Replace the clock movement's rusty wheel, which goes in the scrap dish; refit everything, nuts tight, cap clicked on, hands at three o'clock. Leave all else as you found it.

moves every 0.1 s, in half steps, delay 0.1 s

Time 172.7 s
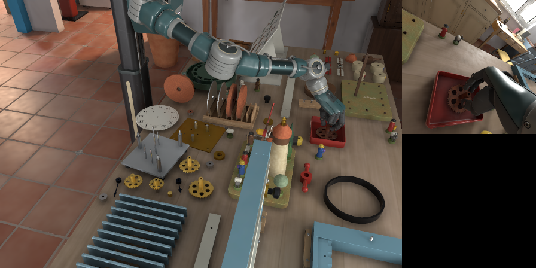C538 R618690504500600500577500436024t515527625i524566625m506566625r490542560l478540555e518623499

Rl500500503
Rr500500502l500500502
Rr500500502
Rr500500502l501500501
Rr500500502l501500501
hold
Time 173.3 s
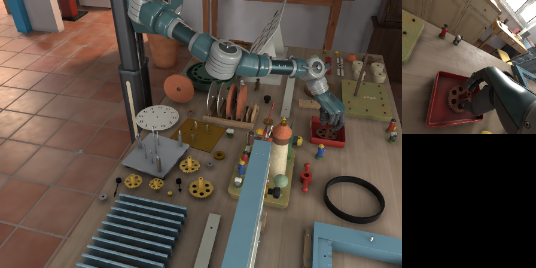C538 R618690504500600500577500436025t515526625i524566625m506566625r490541565l479539559e518623499

hold
R497484503
R497466503
R496446505
R494436511
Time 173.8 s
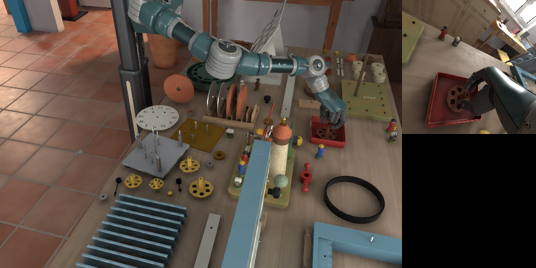C538 R617684504500600500577500436025t515526625i524566625m506566625r490541565l479539559e518620497

R484432529
R474438548
R463440568e494474485
R455444577
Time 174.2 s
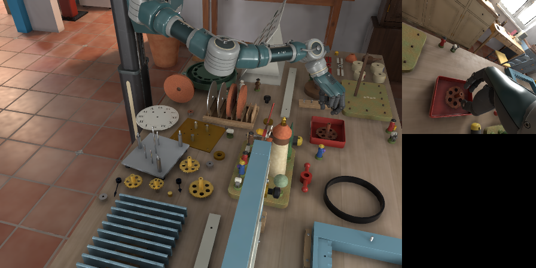C538 R612671513500600500577500436025t515526625i524566625m506566625r490541565l479539559e516615493

R456450575
R462458565
R474468548
R483480533
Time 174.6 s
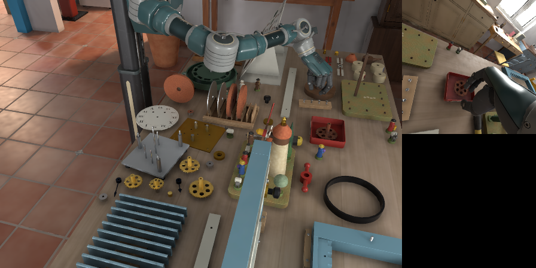C538 R605662525501600500577499436025t515526625i524566625m506566625r490541565l479539559e516612493

R490492518
hold
hold
hold
hold
